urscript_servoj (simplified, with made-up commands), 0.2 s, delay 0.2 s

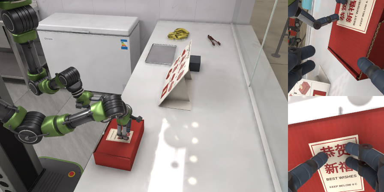R joints -16 32 80 38 -92 119, 637 14 901, 3 4 -100, -9 -100 -4, 24, tips 0 -21 145, 12 21 147, -12 20 148. L joints -23 -9 133 -3 -100 24, 510 92 948, 89 -5 -45, -46 -12 -88, 59, tips 0 39 145, 12 -37 147, -12 -37 147. Torso joints 586. Base. Camera 894 -685 1661, -19 78 -60, 97 23 -1
right: servoj([-0.2801, 0.5608, 1.3891, 0.6695, -1.5994, 2.0698])
right: rq_move(206)
right: set_thumb([0.000, -0.021, 0.145])
right: set_index([0.012, 0.021, 0.147])
right: set_middle([-0.012, 0.020, 0.148])
left: servoj([-0.4015, -0.1561, 2.3226, -0.0515, -1.7511, 0.4205])
left: rq_move(136)
left: set_thumb([0.000, 0.039, 0.145])
left: set_index([0.012, -0.037, 0.147])
left: set_middle([-0.012, -0.037, 0.147])
set_torso([0.586])
set_base([0.000, 0.000, 0.0000])

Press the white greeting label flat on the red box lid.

right: servoj([-0.2785, 0.5662, 1.3742, 0.6714, -1.5907, 2.0579])
right: rq_move(208)
right: set_thumb([0.000, -0.020, 0.146])
right: set_index([0.012, 0.019, 0.147])
right: set_middle([-0.012, 0.020, 0.146])
left: servoj([-0.0227, -0.2505, 2.4282, 0.2474, -1.6718, 0.3360])
left: rq_move(134)
left: set_index([0.012, -0.038, 0.147])
left: set_middle([-0.012, -0.038, 0.147])
set_base([0.000, 0.000, -0.0001])
